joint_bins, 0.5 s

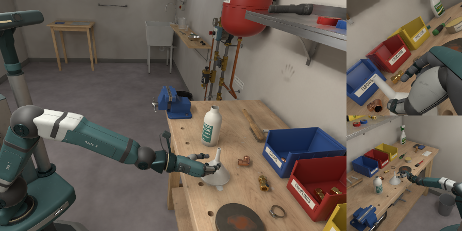R joints -36 21 95 -16 82, 623 458 965, 27 94 -22, 96 -28 0, 24, tips 15 20 124, 15 74 125, 6 43 74. Torso joints 331. Camera 846 -120 1488, -49 71 -50, 80 59 6

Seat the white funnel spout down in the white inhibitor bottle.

124 138 114 133 128 65 128 128 128 128 128 128 128 128 128 128
